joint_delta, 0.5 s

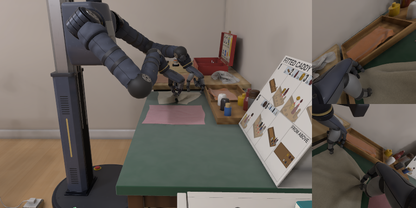R joints 44 20 -76 119 13 -97 85, 423 20 794, 0 13 -99, 100 -3 0, 0, tips 15 39 123, 17 53 125, 7 45 63, -10 43 56, -22 42 51. L joints 44 48 -62 109 39 -67 57, 520 182 769, -12 -12 -99, -99 4 11, 34, tips 15 -14 125, 15 -82 125, 7 -44 74, -10 -41 66, -22 -39 59. Torso joints 638. Base. Camera 453 -1313 1150, -10 95 -29, 100 9 -3

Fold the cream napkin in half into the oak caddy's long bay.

R490511506509494517511500t504526488i505475487m500500500r500500500l500500500 L486531511560481495526501t500501499i500500500m500500500r500500500l500500500 B500500500
